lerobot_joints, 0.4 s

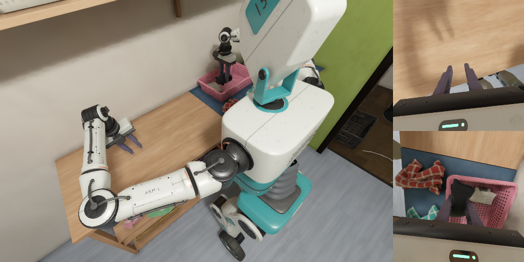R joints 120 43 -122 81 -67 83 -57, 530 -302 148, 0 1 -100, 100 -4 0, 34. L joints 97 72 -85 97 104 -93 17, 453 364 151, 6 -22 -97, -17 -96 21, 35. Torso joints 301. Base. Camera -118 419 773, 54 -38 -75, -66 -75 -9
{"right_j1.pos": 119.6, "right_j2.pos": 42.5, "right_j3.pos": -122.4, "right_j4.pos": 80.6, "right_j5.pos": -66.6, "right_j6.pos": 83.0, "right_j7.pos": -57.2, "right_grip.pos": 26, "left_j1.pos": 96.9, "left_j2.pos": 71.7, "left_j3.pos": -84.7, "left_j4.pos": 96.6, "left_j5.pos": 103.7, "left_j6.pos": -93.1, "left_j7.pos": 17.4, "left_grip.pos": 28, "t1.pos": 301.3, "forward.pos": 0.0, "left.pos": 0.0, "turn_left.pos": 0.0}

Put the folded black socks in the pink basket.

{"right_j1.pos": 113.9, "right_j2.pos": 42.9, "right_j3.pos": -123.0, "right_j4.pos": 75.8, "right_j5.pos": -69.1, "right_j6.pos": 79.5, "right_j7.pos": -62.4, "right_grip.pos": 26, "left_j1.pos": 96.9, "left_j2.pos": 71.6, "left_j3.pos": -84.7, "left_j4.pos": 96.5, "left_j5.pos": 103.7, "left_j6.pos": -93.1, "left_j7.pos": 17.4, "left_grip.pos": 28, "t1.pos": 301.3, "forward.pos": 0.0, "left.pos": 0.0, "turn_left.pos": 0.0}
